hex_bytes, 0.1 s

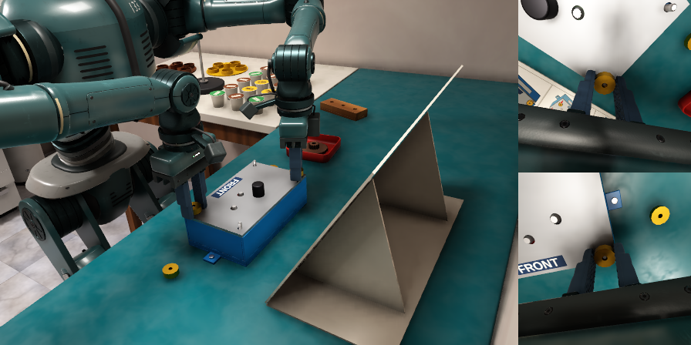R -141 407 626, 0 100 1, -55 1 -84, 25. L 45 407 735, 0 100 0, 14 0 99, 25. Base. Camera 487, -3 49 87, 100 7 0

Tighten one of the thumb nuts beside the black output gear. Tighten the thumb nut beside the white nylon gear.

8038058018018009F8FFF8008008007FF7FFA0AFFF800800800
